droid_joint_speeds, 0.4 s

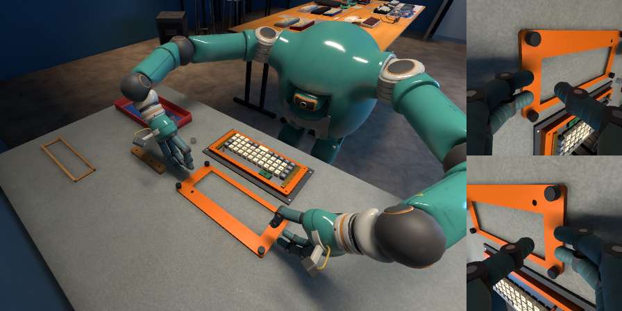R joints 110 62 -69 71 125 -71 118, 639 -118 53, 0 63 -77, 1 -77 -63, 20, tips 0 -19 146, 12 18 146, -12 18 146. L joints 101 64 -54 65 -61 82 -68, 643 186 57, -1 -65 -76, -1 -76 65, 20, tips 0 19 145, 12 -18 147, -12 -18 146. Torso joints 316. Base. Camera 889 248 501, -56 -45 -69, -63 77 1

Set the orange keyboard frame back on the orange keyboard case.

[-0.09, -0.04, 0.00, 0.00, -0.04, 0.08, -0.04, 0.84, 0.000, 0.000, 0.000, 0.000, 0.000, 0.000, 0.000, 0.000, 0.000, -0.12, -0.04, 0.00, -0.02, -0.01, -0.07, -0.10, 0.84, 0.000, 0.000, 0.000, 0.000, 0.000, 0.000, 0.000, 0.000, 0.000, 0.000, 0.000, 0.000, 0.000]
